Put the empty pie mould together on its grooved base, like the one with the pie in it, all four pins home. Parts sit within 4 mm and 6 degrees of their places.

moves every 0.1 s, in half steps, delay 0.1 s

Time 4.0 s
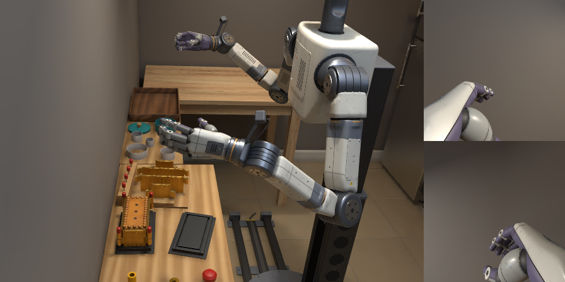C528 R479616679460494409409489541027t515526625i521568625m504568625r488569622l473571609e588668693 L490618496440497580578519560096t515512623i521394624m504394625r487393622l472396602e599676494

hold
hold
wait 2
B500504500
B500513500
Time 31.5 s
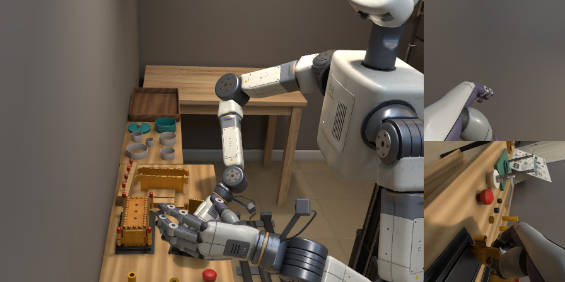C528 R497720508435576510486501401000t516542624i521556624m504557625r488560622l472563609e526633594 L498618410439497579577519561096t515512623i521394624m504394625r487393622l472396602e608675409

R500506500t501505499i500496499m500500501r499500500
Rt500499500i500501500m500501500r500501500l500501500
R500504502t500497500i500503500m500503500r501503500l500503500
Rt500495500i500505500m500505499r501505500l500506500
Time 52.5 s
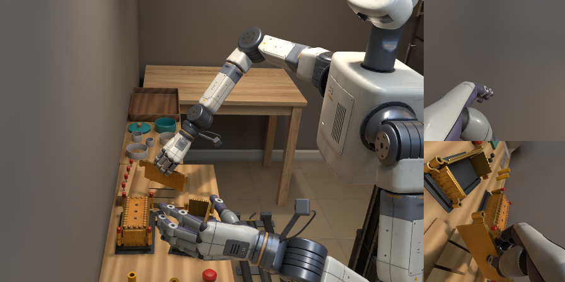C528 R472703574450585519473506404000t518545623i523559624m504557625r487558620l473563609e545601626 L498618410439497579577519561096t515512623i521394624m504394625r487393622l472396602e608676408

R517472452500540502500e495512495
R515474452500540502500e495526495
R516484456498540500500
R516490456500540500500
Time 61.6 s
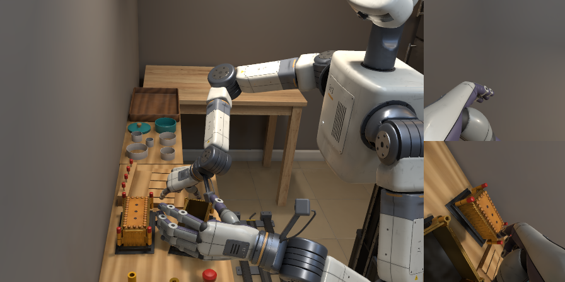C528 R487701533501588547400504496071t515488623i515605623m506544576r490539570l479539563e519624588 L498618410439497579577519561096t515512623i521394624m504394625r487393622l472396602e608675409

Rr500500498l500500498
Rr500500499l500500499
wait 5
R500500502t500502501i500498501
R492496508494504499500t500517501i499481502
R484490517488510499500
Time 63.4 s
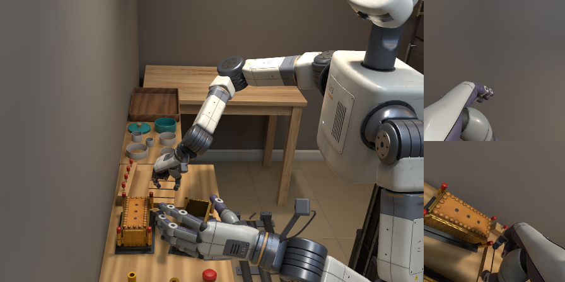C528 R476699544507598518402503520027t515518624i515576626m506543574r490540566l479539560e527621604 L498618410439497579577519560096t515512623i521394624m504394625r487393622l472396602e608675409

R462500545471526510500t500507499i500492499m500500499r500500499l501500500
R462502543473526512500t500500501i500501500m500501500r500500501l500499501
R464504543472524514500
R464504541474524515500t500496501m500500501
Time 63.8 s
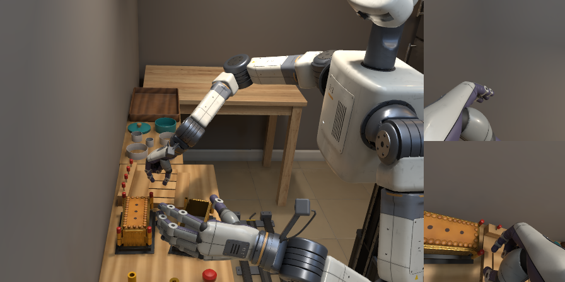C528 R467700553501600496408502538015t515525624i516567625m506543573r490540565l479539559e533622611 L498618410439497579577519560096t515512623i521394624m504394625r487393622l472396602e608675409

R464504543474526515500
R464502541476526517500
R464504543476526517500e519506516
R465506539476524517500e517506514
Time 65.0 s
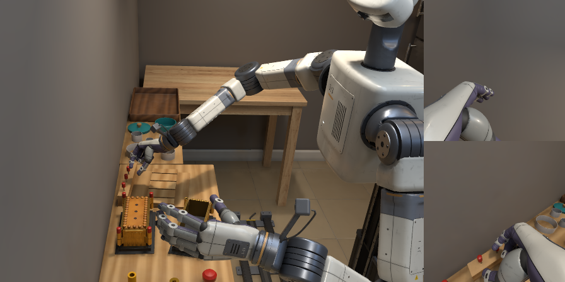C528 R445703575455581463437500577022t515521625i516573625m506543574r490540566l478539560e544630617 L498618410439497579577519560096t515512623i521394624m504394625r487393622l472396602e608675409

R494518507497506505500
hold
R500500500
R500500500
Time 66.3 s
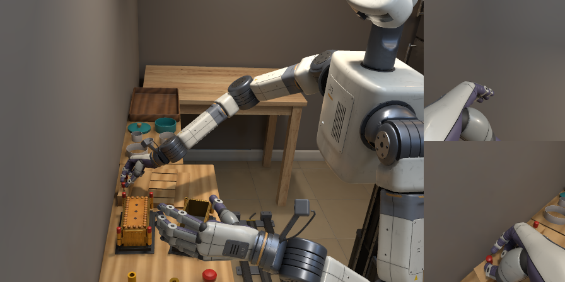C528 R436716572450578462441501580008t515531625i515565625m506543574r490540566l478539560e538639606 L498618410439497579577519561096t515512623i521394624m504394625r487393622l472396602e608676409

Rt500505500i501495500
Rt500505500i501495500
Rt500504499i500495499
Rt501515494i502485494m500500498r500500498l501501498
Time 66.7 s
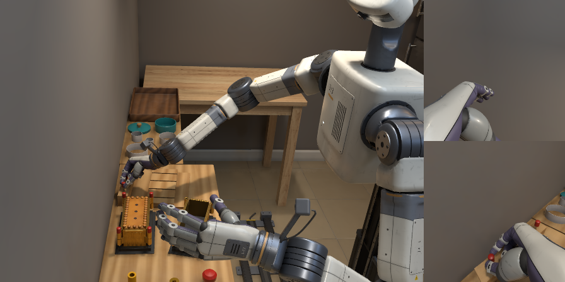C528 R436717572450578463441500581001t515535625i516561626m506543574r490540566l478539560e538640605 L498618410439497579577519561096t515512623i521394624m504394625r487393622l472396602e608676409

Rt502525489i504476489m500500497r500500497
R500498500t503528487i505474488m500500497l501500497
R500482500t503528487i505474488m500500497r500500497l501500497
R498464500m500500497r500500497
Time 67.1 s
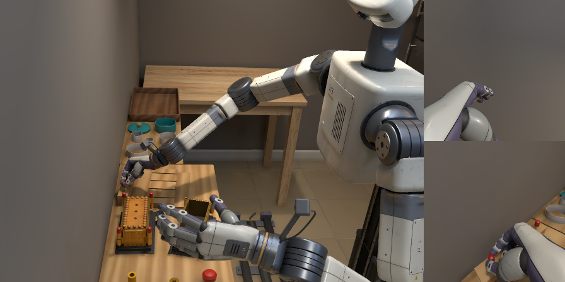C528 R436717571450578463441500581000t515537624i516559625m506544571r490540564l479539558e538640605 L498618410439497579577519561096t515512623i521394624m504394625r487393622l472396602e608676409

R498444500m500500497r500500497l500500498
R503432497t503527488m500500497r500500497l500500498
R511426486500498502500e505462532
R525434469500494502500m500500497r500501497l500501498
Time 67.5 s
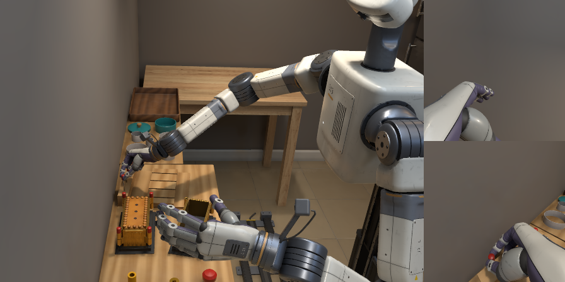C528 R436707571450578463441500581000t515538624i516559625m506544568r490540560l479539555e539636609 L498618410439497579577519560096t515512623i521394624m504394625r487393622l472396602e608676409

R543446446498490502500
R556460430498488502500m500500497l500501498
R565468420498486502500
R565476418498486502500m500501498r499501499l500501498e507498508
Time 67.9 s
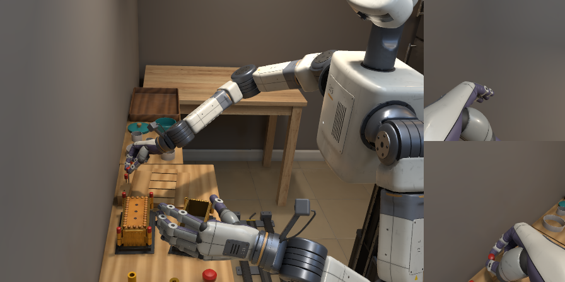C528 R444696562451577459437500577000t515537624i516559625m506544565r490541558l479540553e541631614 L498618410439497579577519560096t515512623i521394624m504394625r487393622l472396602e608676409

R567486417496486501500e504502501
R567494417496486501500e501510494
R568500415496486501500r500501499e500518490
R567502416496486501500e499522485
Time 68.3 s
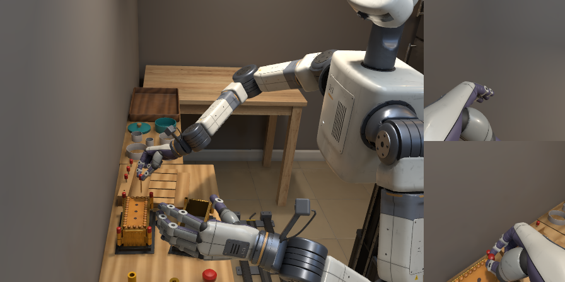C528 R457693546454576453430501571000t515537624i516559625m506545563r490542557l478541551e542632615 L498618410439497579577519560096t515512623i521394624m504394625r487393622l472396602e608675409

R568504415496486501500e498524483
R568506415496484501500e495528476
R568506415498484502500e493530474
R565508416498486502500e494532470
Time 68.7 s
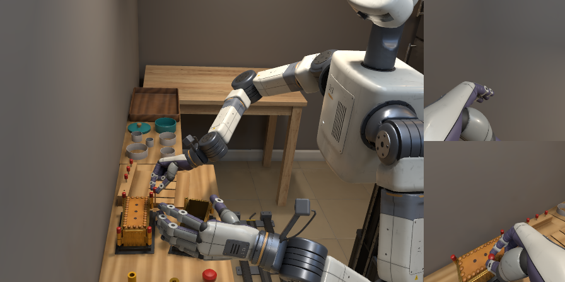C528 R471693529458574447423502564000t515537624i516559625m506545563r490542556l478541551e541637611 L498618410439497579577519561096t515512623i521394624m504394625r487393622l472396602e608676409

R559510425498488502500e495530468
R551514437496490501500e496528471
R536520457498492502500
R522524472498494500500
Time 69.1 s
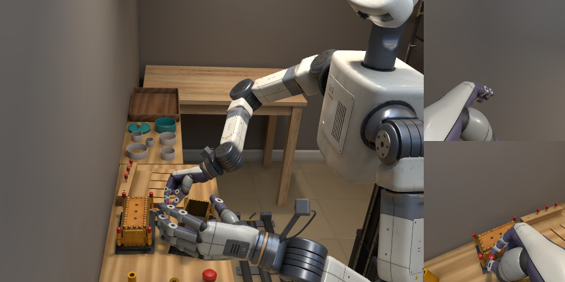C528 R483695514462572442418502557000t515537624i516559625m506545563r490542556l478541551e540643605 L498618410439497579577519561096t515512623i521394624m504394625r487393622l472396602e608675409

R511518488
hold
hold
hold
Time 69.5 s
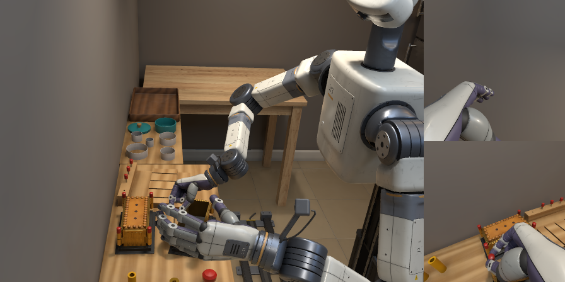C528 R486698510464572441417503555000t515537624i516559625m506545563r490542556l478541551e540646603 L498618410439497579577519561096t515512623i521394624m504394625r487393622l472396602e608675409

R498502500
R498504498504500501500
R500506498506500501500
R500506498506502501500
R500508498506502501500
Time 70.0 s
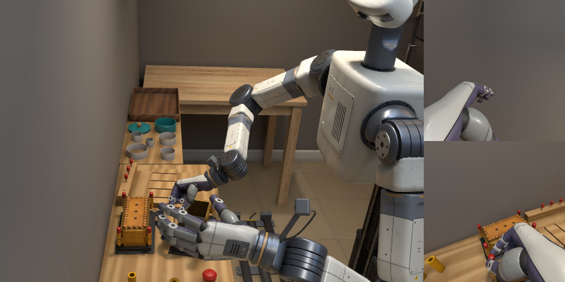C528 R486699510463573443417501555000t515537624i516559625m506545563r490542556l478541551e540646602 L498618410439497579577519561096t515512623i521394624m504394625r487393622l472396602e608675409

R501510496
R500512498
R500514500
R500514500
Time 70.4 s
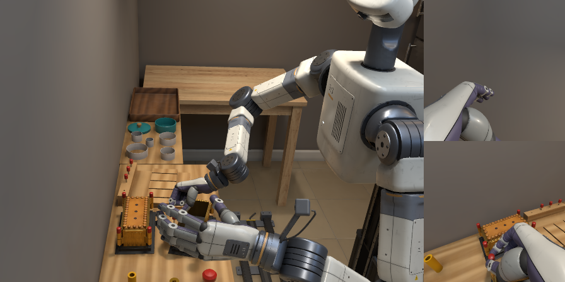C528 R486701509462574444417500556000t515537624i516559625m506545563r490542556l478541551e540647601 L498618410439497579577519561096t515512623i521394624m504394625r487393622l472396602e608675409

R500512500
R500512498
R500512498
R500512498
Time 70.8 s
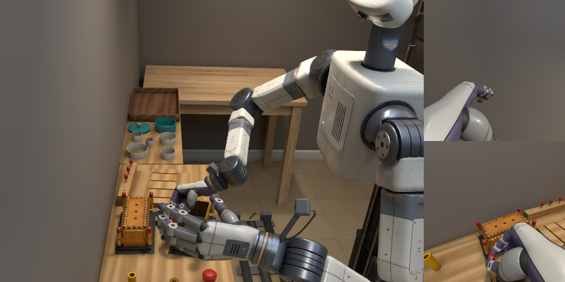C528 R486704509463574444417500556000t515537624i516559625m506545563r490542556l478541551e541648600 L498618410439497579577519561096t515512623i521394624m504394625r487393622l472396602e608675409

R498512500
R500510500
R500508500e496498499
R500506500
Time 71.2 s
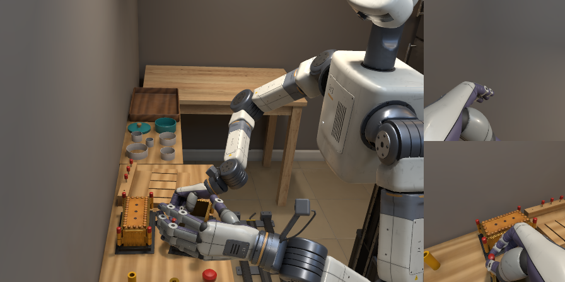C528 R486706509462574444417500556000t515537624i516559625m506545563r490542556l478541551e541649600 L498618410439497579577519561096t515512623i521394624m504394625r487393622l472396602e608675409

R500506500
R500508498
R500510498
R498512498
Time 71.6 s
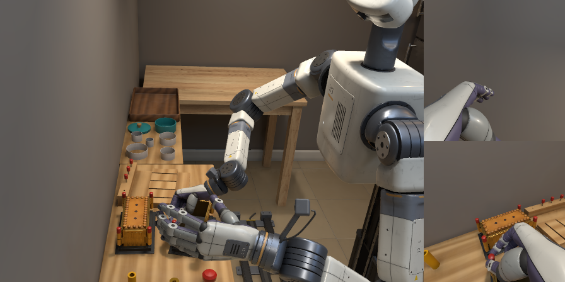C528 R486707509462574444417500556000t515537624i516559625m506545563r490542556l478541551e541649599 L498618410439497579577519561096t515512623i521394624m504394625r487393622l472396602e608676409

R498512498
R500512498
R500512498
R500512498
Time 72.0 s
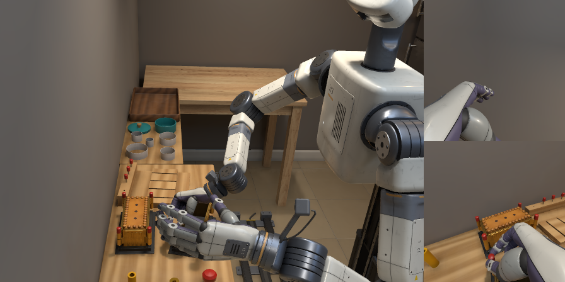C528 R485709509462574444417500556000t515538624i516559625m506545563r490542556l478541551e541651598 L498618410439497579577519561096t515512623i521394624m504394625r487393622l472396602e608676409

R500512498
R500510498
R500510500
R500510500
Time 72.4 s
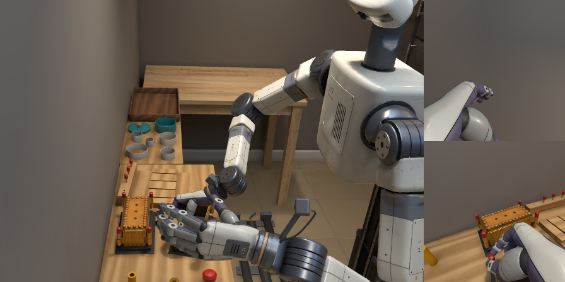C528 R485712508462574444417500556000t515538624i516559625m506545563r490542556l478541551e541652597 L498618410439497579577519561096t515512623i521394624m504394625r487393622l472396602e608676409

R500510500
R500508500
hold
hold
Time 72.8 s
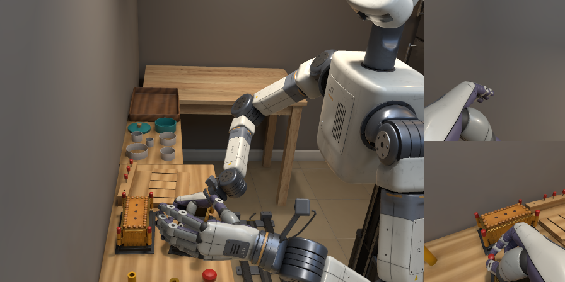C528 R485713508462574444417500556000t515538624i516559625m506545563r490542556l478541551e542652597 L498618410439497579577519561096t515512623i521394624m504394625r487393622l472396602e608676409

R502502498t503518493i503482493
Rt501504499i501496499
R502502498t500498500i500501500
Rt500497500i500503500
R502498498t499492500i499506500m500500501r500500501l500500501
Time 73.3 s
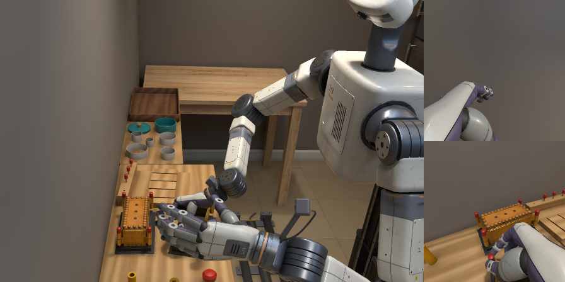C528 R486713508462574445417500556001t515536624i516560626m506545563r490542556l478541551e542653597 L498618410439497579577519560096t515512623i521394624m504394625r487393622l472396602e608676409

R500488500t499483500i499515500m500498504r500500503l500499503
R500472500t500486500i499512500m500499504r500499503l501497504e492486507
R497458503t501492500i500506500m500499507r500498507l501498505e489478512
R490448516500502500500m500500506l500499503e489470522
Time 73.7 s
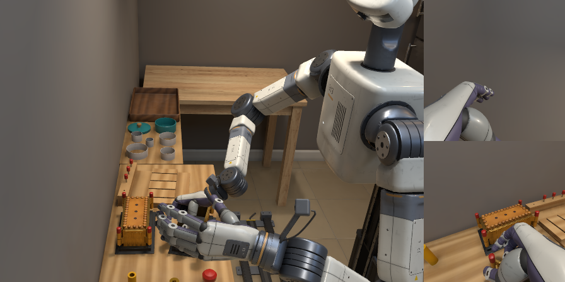C528 R486711508462574444417500556021t514522624i515573626m506543566r490542559l478540553e542652598 L498618410439497579577519561096t515512623i521394624m504394625r487393622l472396602e608676409

R480444537500504500500m500500506l500500502e495466534
R465458564500508500500r500500502l500500502e504462546
R457478585500510498500r500500502e513460552
R450492598502512498500l501500502e517462553
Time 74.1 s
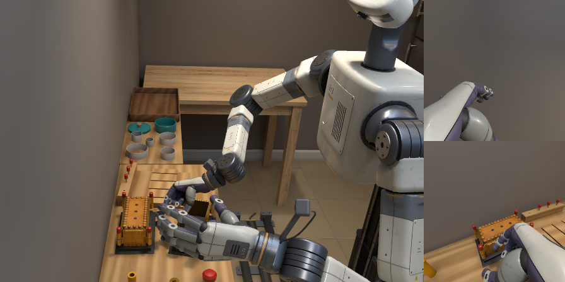C528 R482701515461574446419500558023t515520624i515573626m506543573r490540564l478539557e541645603 L498618410439496579577519561096t515512623i521394624m504394625r487393622l472396602e608676409

R450496600502512498500m500500501l501500502e518464549
R448500599502512500500e517466543
R448500599500512500500l500500501e518466539
R448500599500512498500e517468534
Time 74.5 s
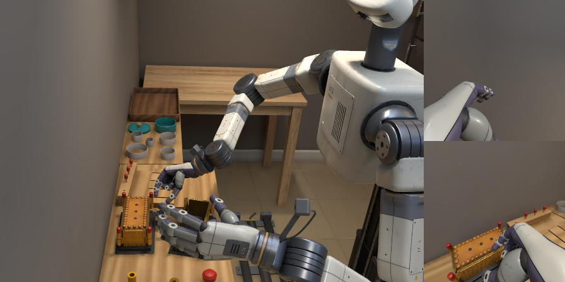C528 R472700534457575450423500564023t515521624i515573626m506543574r490540566l479539559e544638613 L498618410439497579577519561096t515512623i521394624m504394625r487393622l472396602e608676409

R450500600500512498500e516472530
R449502601502512498500e513474525
R449504601502512498500e510478521
R448504599502512498500e507480516
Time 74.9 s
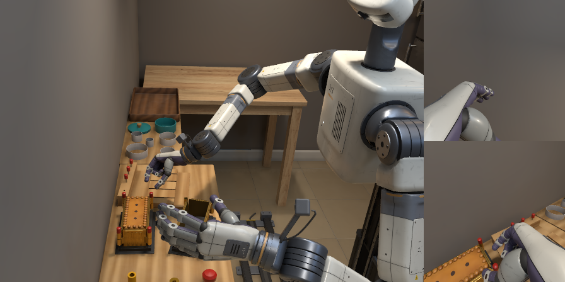C528 R462701554454576453429500570023t515521624i515573626m506543574r490540566l479539560e547632619 L498618410439497579577519561096t515512623i521394624m504394625r487393622l472396602e608675409

R448504597502512498500e504484511
R450506598502514498500e503488507
R450508598500514498500e499490504
R456510587500512498500e496494499
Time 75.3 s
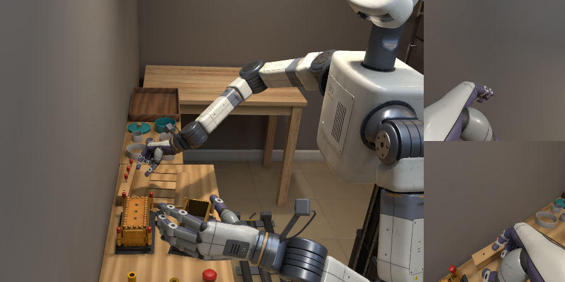C528 R452702573452577458435500576023t515521624i515573626m506543574r490540566l479539560e548629622 L498618410439497579577519561096t515512623i521394624m504394625r487393622l472396602e608676409

R463514574502508500500e493498496
R474520552502506500500
R483524533
R491516512
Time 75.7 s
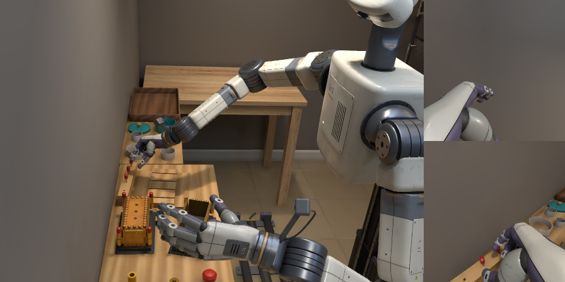C528 R444705589449577462440500580023t515521624i515573626m506543574r490540566l479539560e547628621 L498618410439497579577519561096t515512623i521394624m504394625r487393622l472396602e608676409

R497506505500502500500
hold
hold
hold
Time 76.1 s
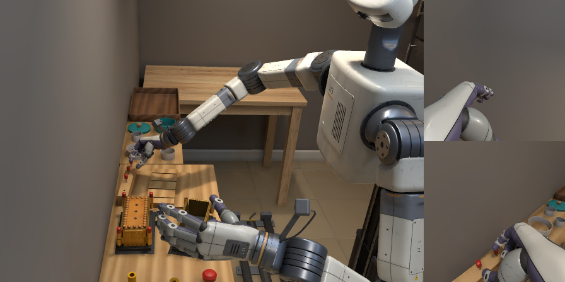C528 R443706590449577462441500580023t515521624i515573626m506543574r490540566l479539560e547629620 L498618410439497579577519561096t515512623i521394624m504394625r487393622l472396602e608676409

R490518492t500505500i500494500
R477534483
R471548475t500505500i500494500
R470546477t500504500i500494500
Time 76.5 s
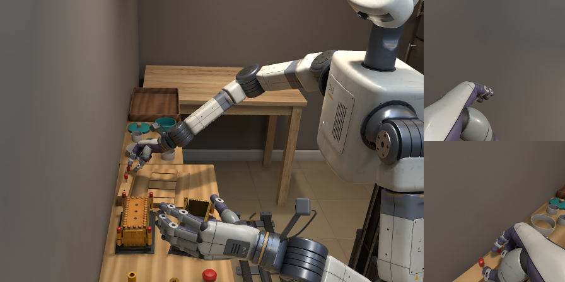C528 R440711588449577462441500581016t515525624i515568626m506543574r490540566l479539560e545632618 L498618410439497579577519561096t515512623i521394624m504394625r487393622l472396602e608676409

R477536483t499504500i500494500
R486522489t499504500i500494500
R493510494t500505500i501494500
Rt500504500i501494500
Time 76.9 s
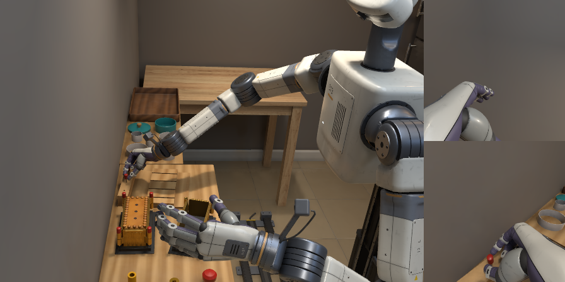C528 R436717585449577462441500580008t515529624i515562626m506543574r490540566l479539560e541637611 L498618410439497579577519561096t515512623i521394624m504394625r487393622l472396602e608676409

Rt500505500i501494500
Rt500505500i500494500
Rt500505499i500494498
Rt502515495i503484493m500500497r500501498l500501498
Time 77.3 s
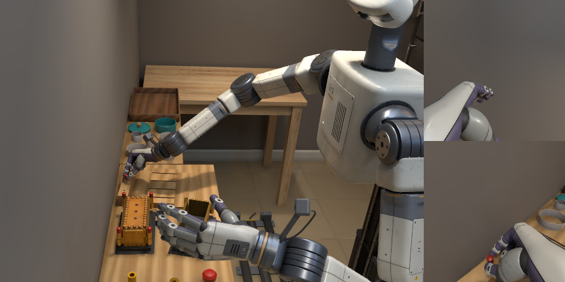C528 R436717585449577463441500581003t515533625i516557627m506543574r490540566l479539560e540638610 L498618410439497579577519561096t515512623i521394624m504394625r487393622l472396602e608676409

Rt503525489i505475487r500500497l501500497
R500490500t503528488i505473486m500500497l501500497
R500474500t503528488i505472486m500500497r500500497l501501497
R500452502m500500497r500500497l501500498e501468523
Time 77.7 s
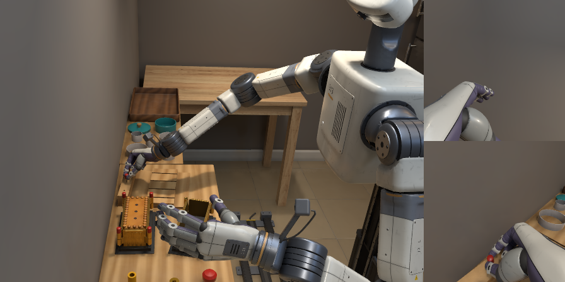C528 R436716585449578463441500581000t515534624i517555625m506543571r490540563l479539557e541638610 L498618410439497579577519561096t515512623i521394624m504394625r487393622l472396602e608676409

R500436500m500500497l500500498
R508428493500496500500m500500497r500500497l500500498
R522430476500488500500
R540440458500480500500m500500497r500501497l500501498
